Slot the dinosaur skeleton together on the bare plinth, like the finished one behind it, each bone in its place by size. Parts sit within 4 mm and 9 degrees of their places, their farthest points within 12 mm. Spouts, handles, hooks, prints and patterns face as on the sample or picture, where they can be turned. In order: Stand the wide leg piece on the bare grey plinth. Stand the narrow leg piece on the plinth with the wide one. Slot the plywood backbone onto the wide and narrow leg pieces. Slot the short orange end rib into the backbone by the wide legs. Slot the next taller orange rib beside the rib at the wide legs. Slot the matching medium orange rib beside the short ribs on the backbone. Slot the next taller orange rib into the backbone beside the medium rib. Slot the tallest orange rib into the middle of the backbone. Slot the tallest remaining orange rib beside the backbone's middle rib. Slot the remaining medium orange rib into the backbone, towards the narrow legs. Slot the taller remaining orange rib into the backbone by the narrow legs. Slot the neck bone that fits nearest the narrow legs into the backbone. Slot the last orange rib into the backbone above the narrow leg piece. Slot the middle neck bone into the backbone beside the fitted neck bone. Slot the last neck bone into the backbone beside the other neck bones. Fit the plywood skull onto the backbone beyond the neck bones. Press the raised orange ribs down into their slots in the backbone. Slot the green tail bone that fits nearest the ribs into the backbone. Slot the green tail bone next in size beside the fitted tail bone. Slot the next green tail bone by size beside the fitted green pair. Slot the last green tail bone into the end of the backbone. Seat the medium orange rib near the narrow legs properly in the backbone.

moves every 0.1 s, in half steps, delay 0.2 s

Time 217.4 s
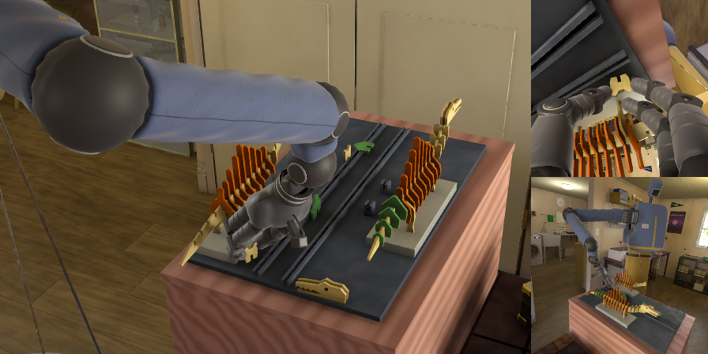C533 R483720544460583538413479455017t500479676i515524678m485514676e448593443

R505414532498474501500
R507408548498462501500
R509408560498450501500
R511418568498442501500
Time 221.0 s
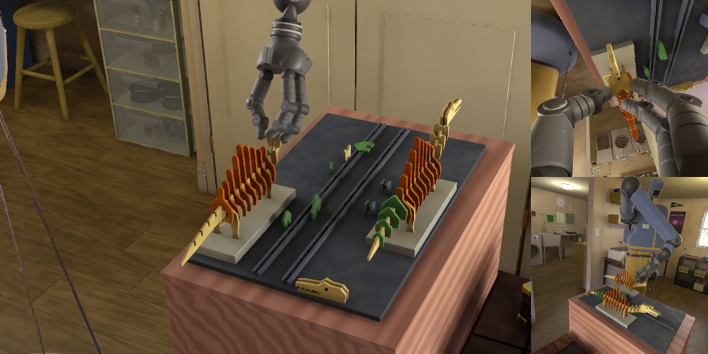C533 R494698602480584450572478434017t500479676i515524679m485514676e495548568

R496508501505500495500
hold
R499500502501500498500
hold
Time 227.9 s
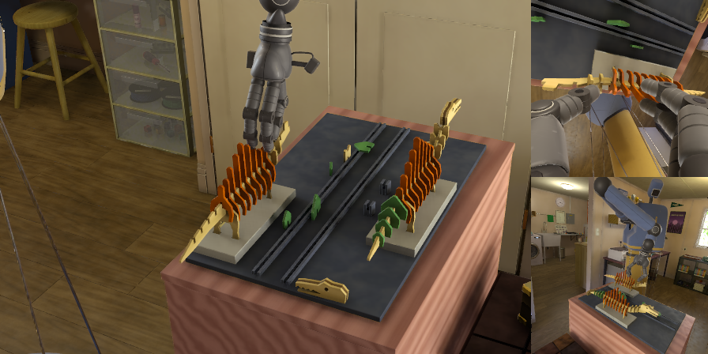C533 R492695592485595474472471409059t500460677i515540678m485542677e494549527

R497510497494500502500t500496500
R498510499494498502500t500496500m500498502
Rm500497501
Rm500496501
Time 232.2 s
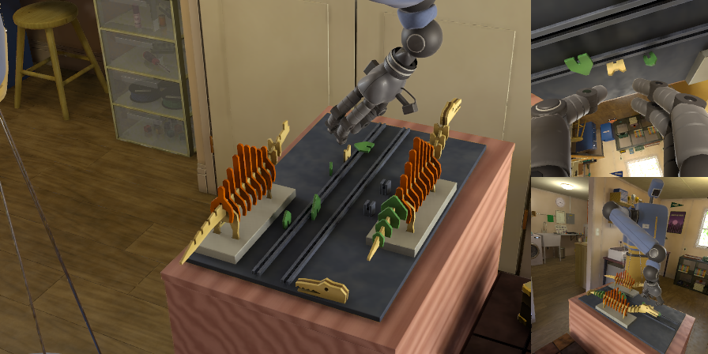C533 R533715627449583522433478429035t500471677i515528678m485528678e500587542

hold
hold
hold
R498502501
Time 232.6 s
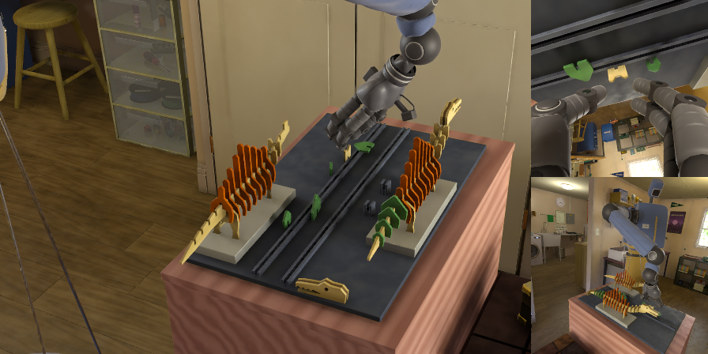C533 R533716627450584523433479429035t500471677i515528678m485528678e500587542

R498506501
R498510501498500501500
R498516501
R499518502
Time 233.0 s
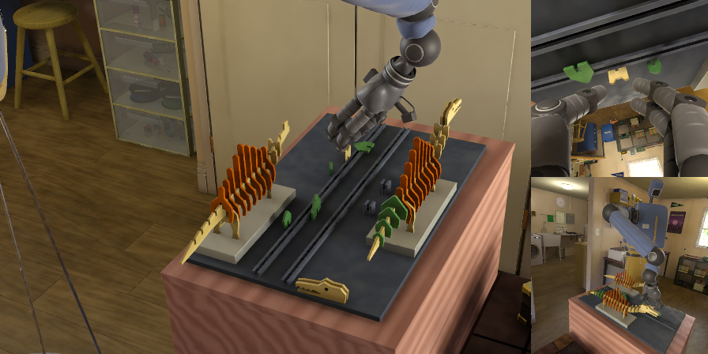C533 R533718627450584522433479429035t500471677i515528678m485528678e500588543

R497518503
R496512501
R496506501
R498500501
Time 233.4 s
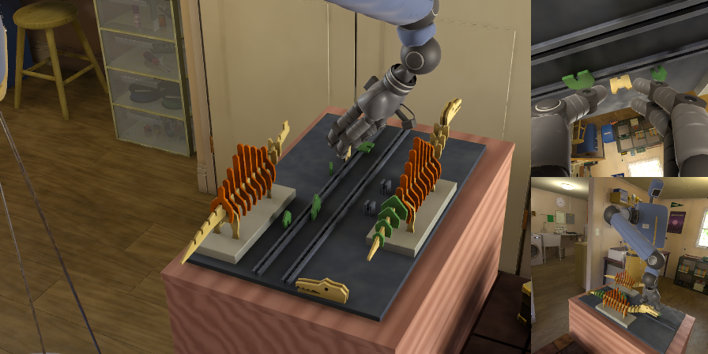C533 R533722627450584522433478429035t500471677i515528678m485528678e500591545

Rt500504500i500496500m500496500
Rt500510500i500495500m500490500
R496498501t500505500i500495500m500495500
Rt500505500i500495500m500495500
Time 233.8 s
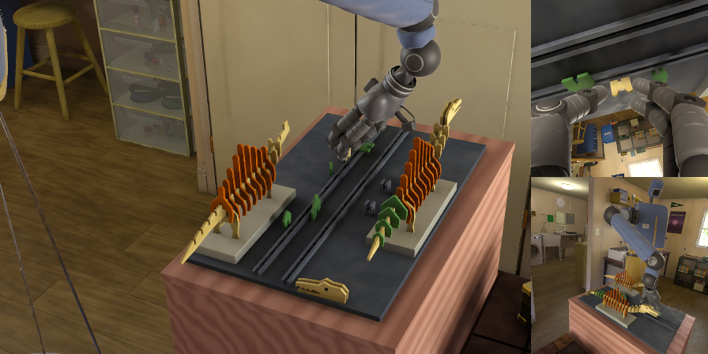C533 R533723627450584522433479429027t500475677i515525678m485524678e500591545

Rt500502499i500498499m500500499
Rt500505498i500496498m500497499
Rt500508497i500493497m500495498
Ri500492498
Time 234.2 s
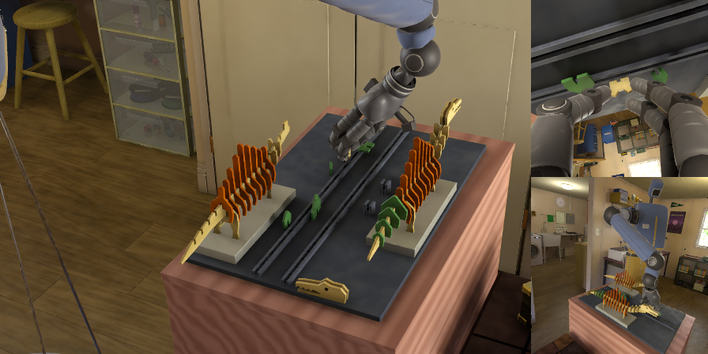C533 R533723627450584522433479429022t500478676i515524678m485520677e500591545

Rt500507498
Ri500491498m500498500
Ri500490497
hold
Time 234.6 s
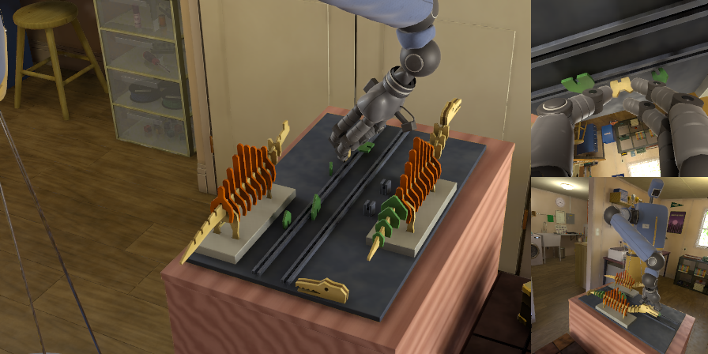C533 R533723627450584522433479429018t500480676i515525678m485516676e500592545

hold
R498490501
R496478501
R494458500500496500500
R489442497500490500500
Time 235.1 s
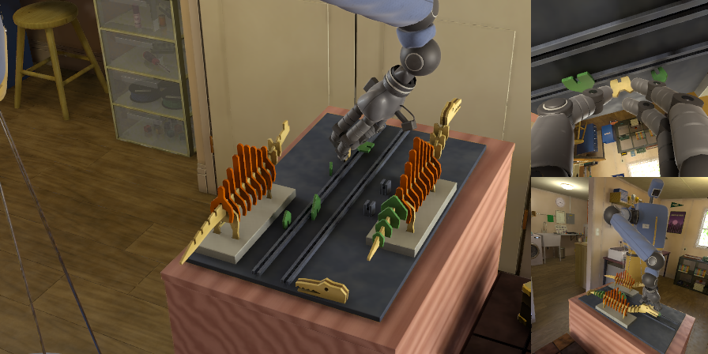C533 R533721627450584522433479429018t500480676i515525678m485515676e500590544

R482422495500482500500
R473410491499472502500
R463404486499458502500
R454410484497448503500
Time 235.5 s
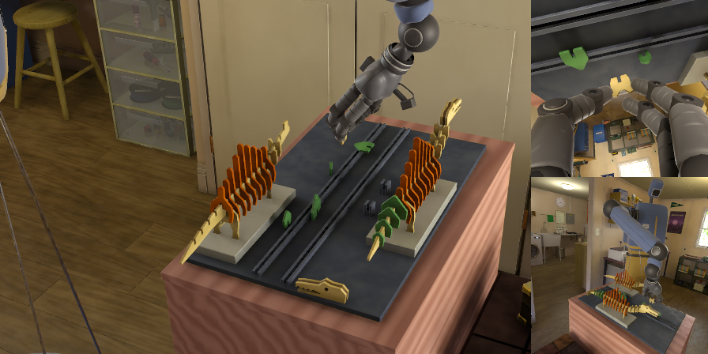C533 R530705625447584516443479421018t500480676i515525678m485515676e500577545

R449424481496442501500
R447440480496438501500
R445460476494438502500e479422602
R445478476494438502500
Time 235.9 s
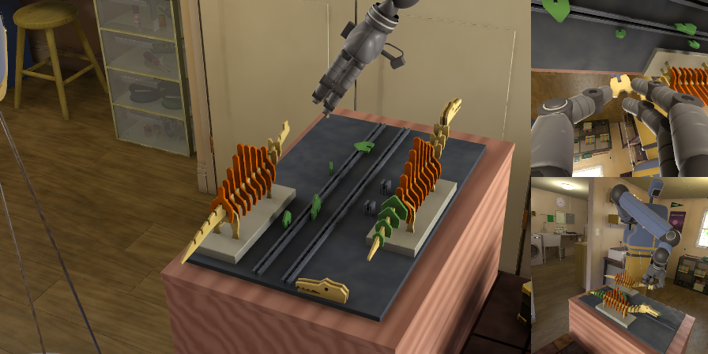C533 R520689620446584492480478405018t500480676i515525678m485515676e498556557

R444490478496438501500
R444496478496438501500
R444498476496438501500
R446496478496440499500
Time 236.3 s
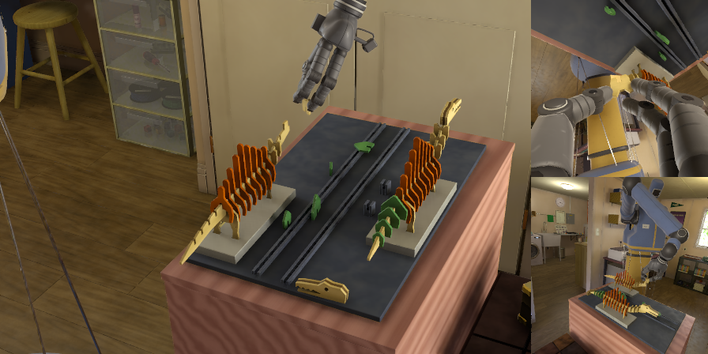C533 R508687614455583466525476406018t500480676i515525678m485515676e493542573

R450498479496446499500e488482532
R456502483498456499500e497500513
R468512488498468499500e499506517
R477522492498478501500
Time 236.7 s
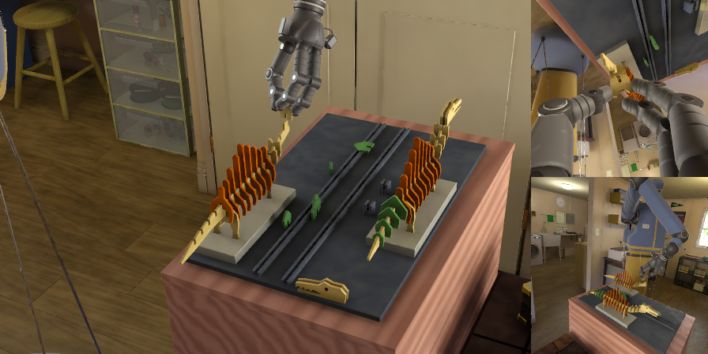C533 R498687608473582450560474424018t500480676i515525678m485515676e489536579

R487524497500488500500
R494520502500496500500
hold
Ri500489497m500499500
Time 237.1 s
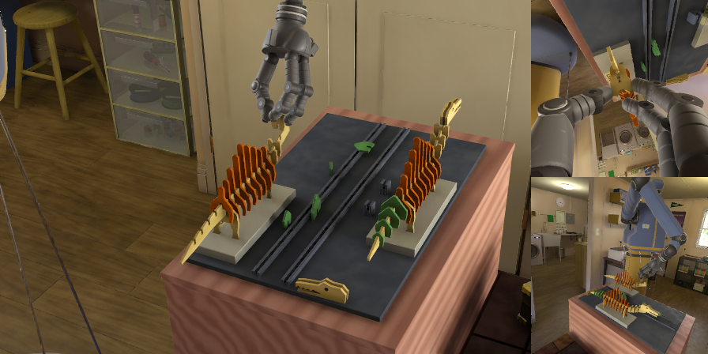C533 R496692607479582447568473432018t500480676i515525678m485515676e490538582

hold
R496498501
hold
R498502501501502502500
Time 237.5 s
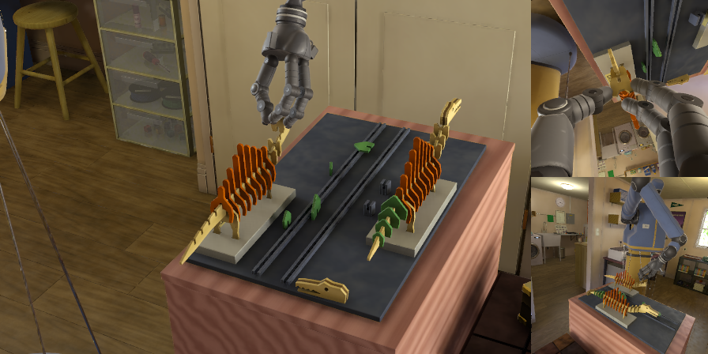C533 R496692607479582447568473432017t500480676i515524678m485514676e490538582

R499506498503504503500
R499508498
R500506500
R499506502
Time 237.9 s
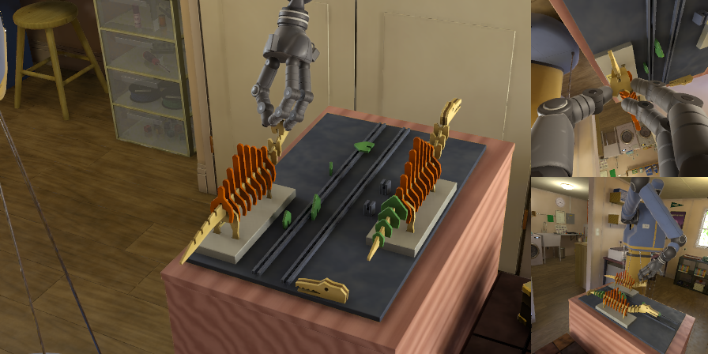C533 R496694606476582448567475430017t500480676i515524678m485514676e491540580

R497506503
hold
hold
hold
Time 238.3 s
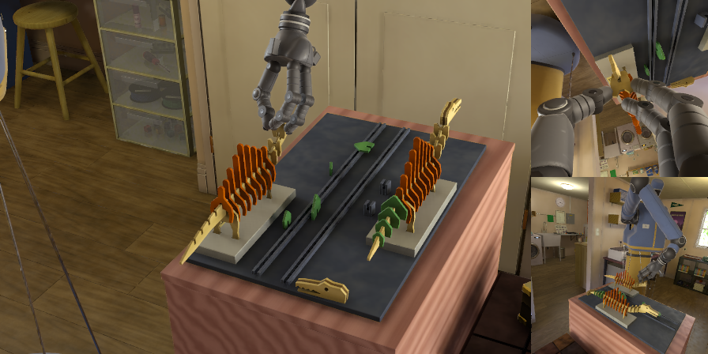C533 R496696607476582448567475430017t500480676i515524678m485514676e491541581

R496502501503500497500
R496506501505498495500e511516472
R496504501
R498502501502500499500
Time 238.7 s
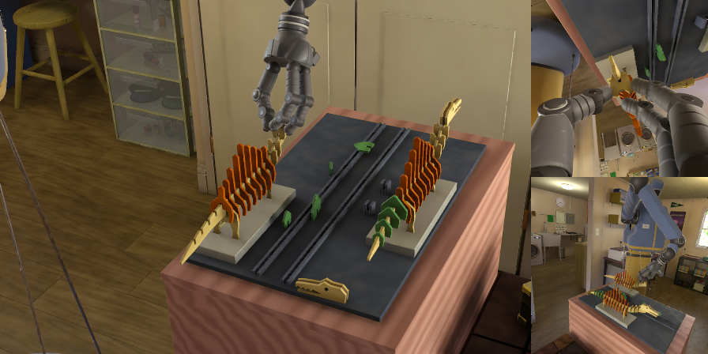C533 R496696607479584450567475430017t500480676i515524678m485514676e492542578

hold
R496498501
hold
R496502501503496497500
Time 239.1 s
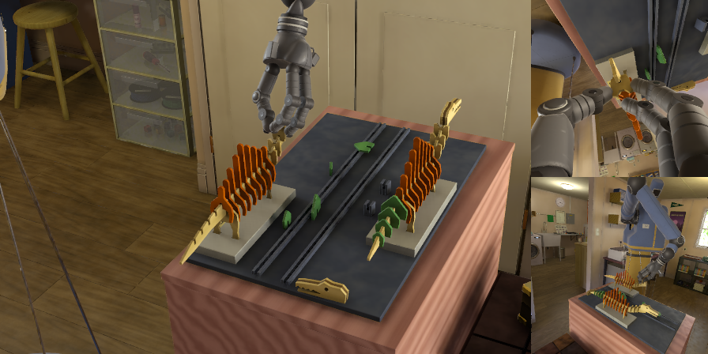C533 R496697607479584451567476430017t500480676i515524678m485514676e492543576

R496508501505492495500
hold
R498502501501498498500
hold
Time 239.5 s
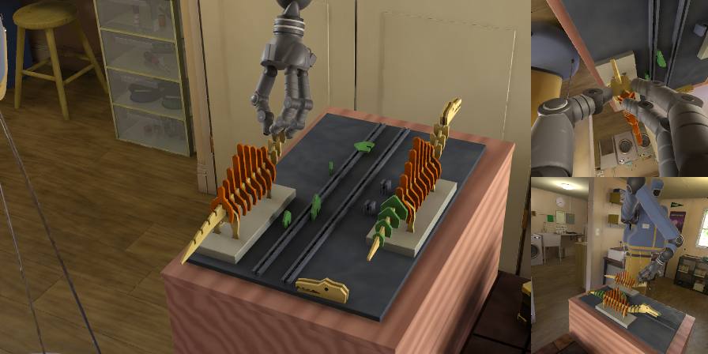C533 R496698606482586452569476432017t500480676i515524678m485514676e492542575

hold
R496502499504498499500e506510484
R496508499508494498500e508514471
R498506499e507514479
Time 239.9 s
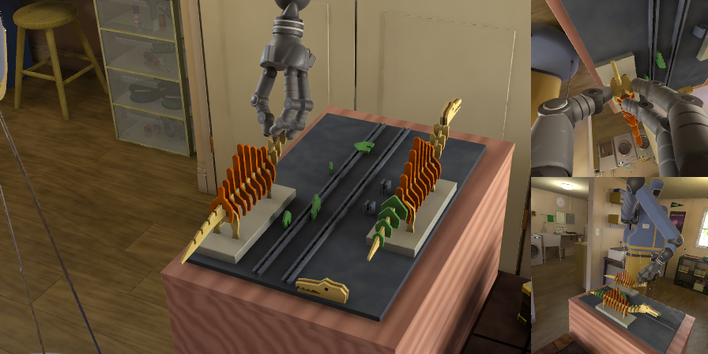C533 R496699606483587453569476432017t500480676i515524678m485514676e493543574

Re504512493
hold
hold
Rt500503499i500494498
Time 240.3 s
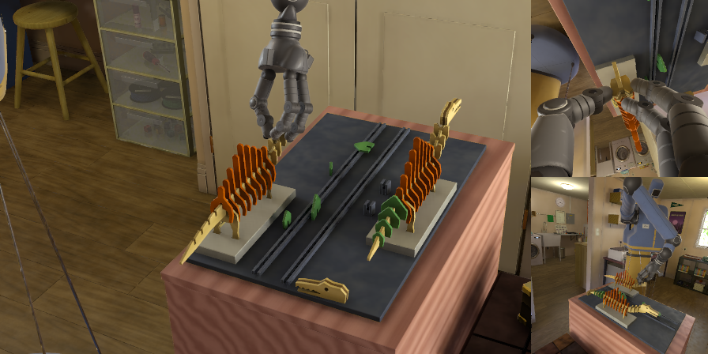C533 R496700606485588455571477433017t500480676i515524678m485514676e494544571

Rt500499500i500499500
Rt500498500i500501500m500502500
Rt500497500i500503500m500503500
Rt500497500i500504500m500505500
Rt500495500i500505500m500509501
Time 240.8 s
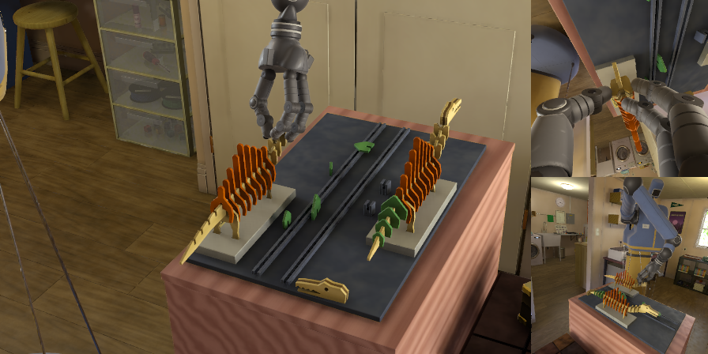C533 R496700606485588455571477433020t500477676i515526679m485515676e494544571

Rt500495500i500502499m500509501
Ri500499499m500508501
Ri500498500m500505501
hold
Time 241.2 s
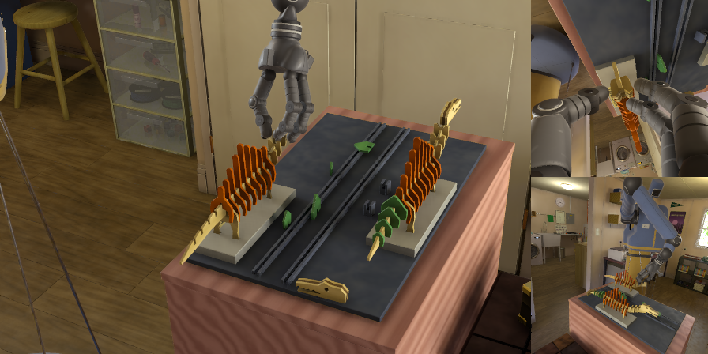C533 R496700606485588454571477433032t500472676i515530678m485524677e494544571

hold
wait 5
R496498499498502501500
R495498495494508502500
R493500490491512505500
